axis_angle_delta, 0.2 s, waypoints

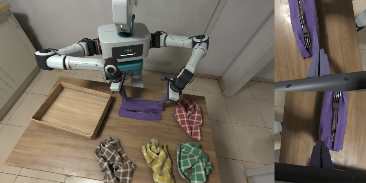R 391 -76 80, 10 22 -97, 91 -41 0, 2. L 481 136 80, -11 -22 -97, -91 41 1, 2. Base. Camera 870 -168 800, -56 20 -80, 26 96 6

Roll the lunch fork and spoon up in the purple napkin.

right position: -0.9 0.5 -0.6; rotation: -0.96 -0.27 0.00 1.6; gripper: 0.3
left position: -1.0 0.5 -0.6; rotation: 0.27 -0.96 0.00 1.6; gripper: 0.3
base: 0.0 0.0 0.0
